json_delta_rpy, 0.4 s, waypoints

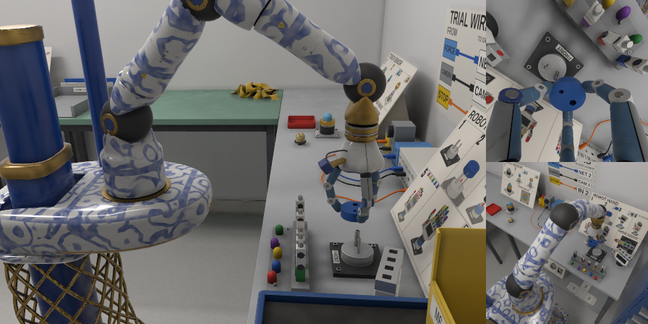R 546 -125 899, 0 0 -100, -13 99 0, 48, tips 0 -33 146, 29 17 146, -26 16 146. Base. Camera 378 -903 1311, -7 93 -37, 100 6 -4

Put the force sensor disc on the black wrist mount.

{"arm": {"position": {"x": 3.4, "y": -42.3, "z": -4.7}, "rotation": {"roll": -0.3, "pitch": -0.2, "yaw": 9.0}, "grip": 0.24, "thumb": {"thumb_x": 0.0, "thumb_y": 35.0, "thumb_z": -17.0}, "index": {"index_x": -41.5, "index_y": -27.4, "index_z": -30.0}, "middle": {"middle_x": 39.0, "middle_y": -25.0, "middle_z": -28.0}}, "base": {"forward": 0.1, "left": 0.0, "turn_left": 0.0}}
